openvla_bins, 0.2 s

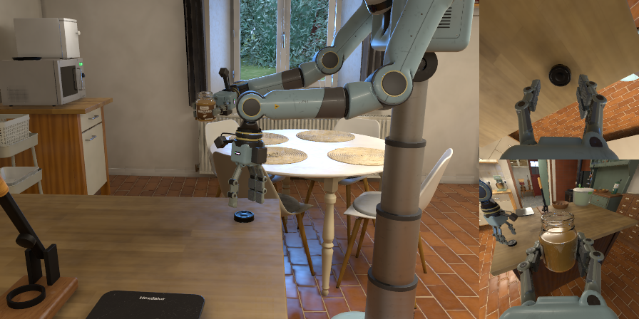R -106 -150 1347, -48 38 -79, -88 -15 46, 57. L 12 101 1054, -6 98 20, 70 -10 70, 65. Camera 412, 0 -97 -25

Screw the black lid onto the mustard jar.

128 128 128 128 128 128 108 126 129 127 136 130 120 160
